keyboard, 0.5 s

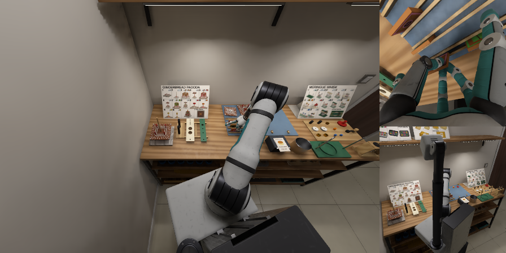R 398 836 636, -12 99 9, 1 9 -100, 4, tips 0 -9 147, 95 -31 142, 6 8 146, -6 8 147, -95 -31 142. Base. Camera 1761, 0 79 62, 100 0 0

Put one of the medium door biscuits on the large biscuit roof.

> a7 r50 s4 i4 q30 l4 x2 index -3 1 1 little 3 1 1
